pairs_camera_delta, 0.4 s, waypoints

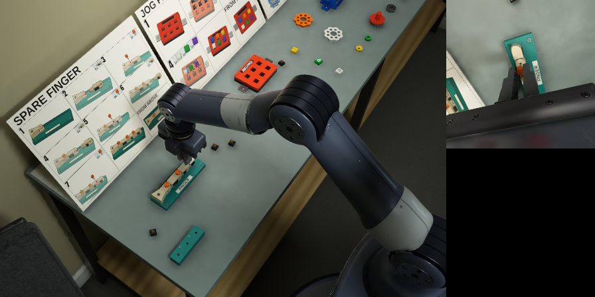R -97 22 1311, 0 54 84, 81 49 -32, 11. Base. Camera 1177, 0 -55 -84

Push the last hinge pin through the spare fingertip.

position x=-1 y=+3 z=+4 rotation rx=-0.2 ry=-0.2 rz=+0.1 grip=-10 | base forward=+0 left=+1 turn_left=+0.0
